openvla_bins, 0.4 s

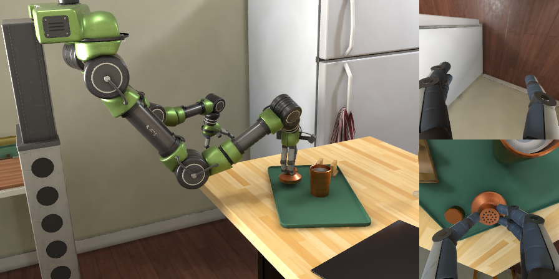R 271 96 1559, 4 94 33, -38 32 -87, 27, tips 0 -23 145, 12 21 146, -12 21 147. L 52 33 2224, 39 71 58, -82 56 -12, 126, tips 0 75 145, 12 -74 147, -12 -74 147. Base. Camera 1588, -4 -94 -33

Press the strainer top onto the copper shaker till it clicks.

151 86 85 126 129 129 25 128 128 128 128 128 128 128 128 128 128 128 128 128 128 128 255 128 128 128 128 128 128 128 128 128 128 128 128
